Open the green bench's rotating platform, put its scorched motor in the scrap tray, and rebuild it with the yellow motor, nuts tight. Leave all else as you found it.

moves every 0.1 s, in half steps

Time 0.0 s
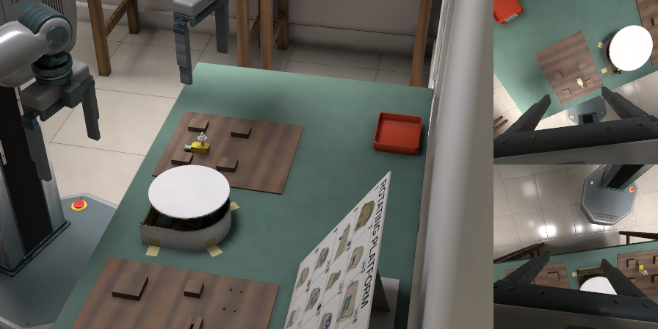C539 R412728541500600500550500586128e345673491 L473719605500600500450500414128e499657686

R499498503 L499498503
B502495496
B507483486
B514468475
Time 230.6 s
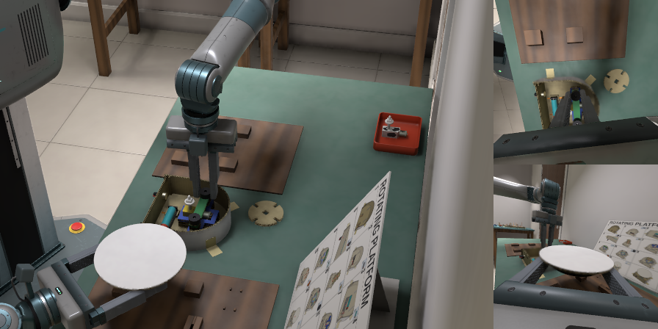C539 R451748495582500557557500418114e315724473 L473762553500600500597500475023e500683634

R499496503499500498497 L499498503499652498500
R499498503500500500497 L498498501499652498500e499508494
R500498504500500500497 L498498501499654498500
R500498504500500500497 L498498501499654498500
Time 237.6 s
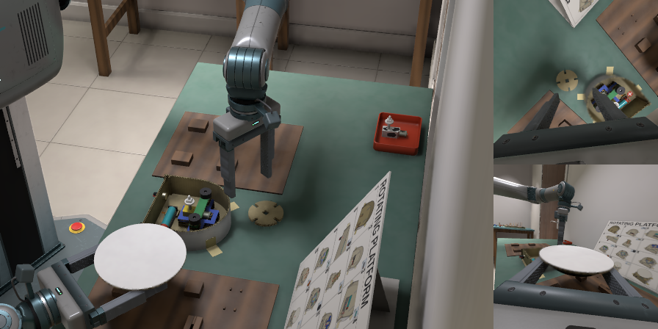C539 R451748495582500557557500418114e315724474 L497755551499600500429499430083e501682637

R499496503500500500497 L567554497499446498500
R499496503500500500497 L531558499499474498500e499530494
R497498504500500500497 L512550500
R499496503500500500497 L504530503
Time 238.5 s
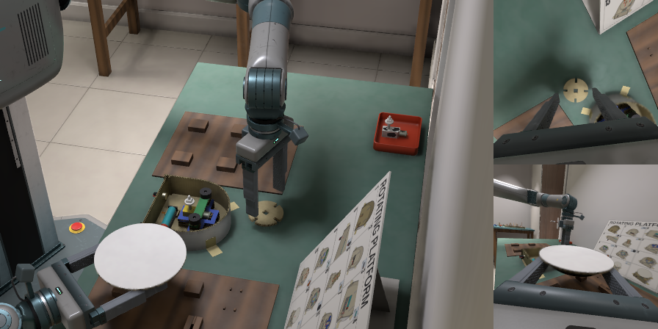C539 R451748495582500557557500418114e315724473 L503765551500600500441500419083e501687636

R499496503500500500497
R499496503499500498497
R499498503499500498497
R499498503500500500497
R499498503500500500497 L499500503
R499498503500500500497 L499508503
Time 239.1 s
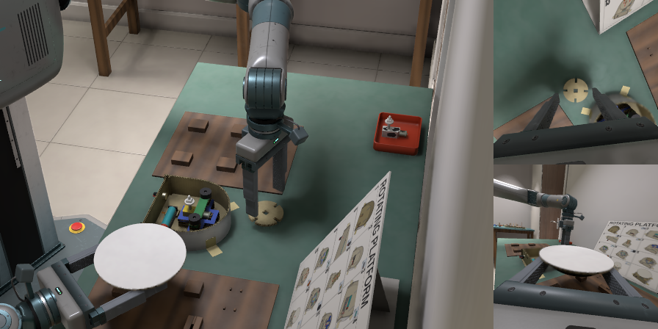C539 R451748495582500557557500418114e315724474 L503765551500600500441500419083e501687636

R499498503500500500497 L499522503
R499498503500500500497 L501538502
R501496502500500500497 L501546502
R501496502500500500497 L501540502
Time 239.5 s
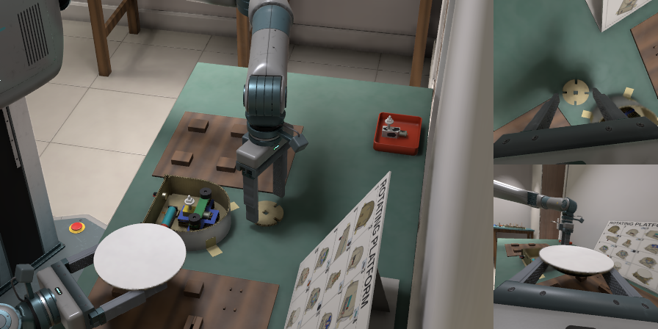C539 R451748495582500557557500418114e315724474 L503770551500600500441500419083e501690636

R499496503500500500497 L499526503
R499498503498500501497
R499498503498500501497
R499498503500500500497 L499500503
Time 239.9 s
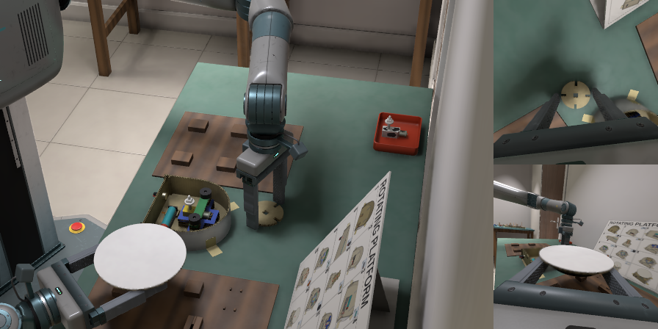C539 R451748495582500557557500418114e315724473 L503773551500600500441500419083e501692635

R500498504500500500497 L499498503500500500497
R500498504500500500497
R499496503500500500497 L499498503500500500497
R499496503500500500497
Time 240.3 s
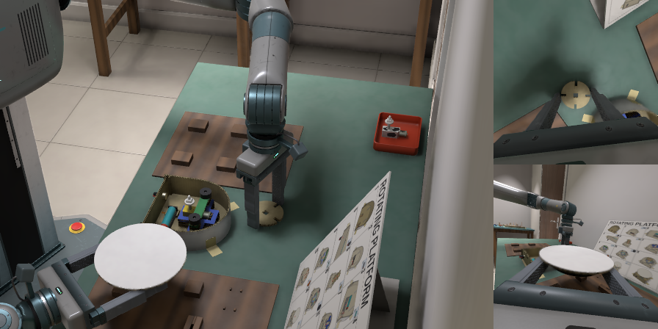C539 R451748495582500557557500418114e315724473 L503773551500600500441500419077e501692635

R499496503499500498497 L499498503500500500497
R499498503499500498497
R499498503500500500497 L499498503500500500497
R499498503500500500497
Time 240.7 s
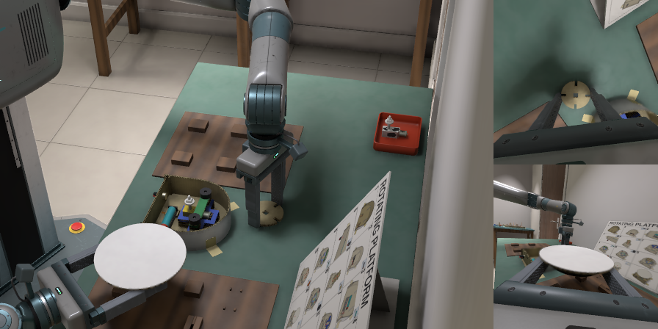C539 R451748495582500557557500418114e315724474 L503774551500600500441500419071e501692635

R499498503500500500497 L499498503500500500497
R499498503500500500497
R499498503500500500497
R499496503500500500497
R499496503500500500497
R499496503500500500497
R499498503500500500497
R499498503500500500497
R499498503500500500497
